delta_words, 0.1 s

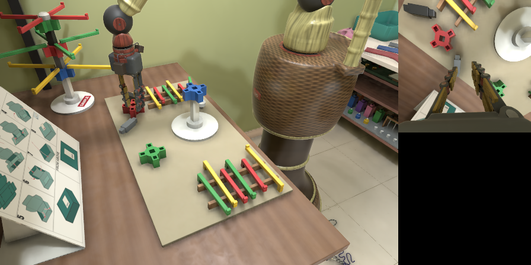R -229 512 814, 1 100 0, 94 -1 -35, 39. Base. Camera 634, 0 62 78, 100 0 0

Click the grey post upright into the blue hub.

R left 26 down 32 near 5 cw 5 tipleft 1 B500500500
